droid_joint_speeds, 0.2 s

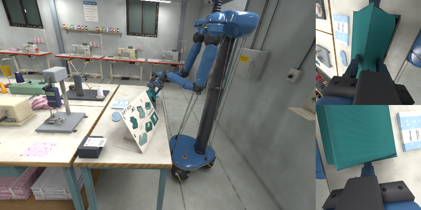R joints -2 8 82 25 -75 -96, 535 -110 890, 23 41 -88, 96 2 27, 0. L joints -32 -1 106 -16 -81 -57, 481 34 971, 48 2 -88, -88 -3 -48, 50. Torso joints 816. Base. Camera 431 1356 1487, 0 -90 -44, -100 -3 7

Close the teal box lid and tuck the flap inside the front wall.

[0.00, 0.02, -0.01, -0.02, -0.01, 0.01, 1.00, -0.22, -0.31, -0.15, -0.55, 0.86, 0.50, 0.46, 0.000, 0.000, 0.000, 0.00]
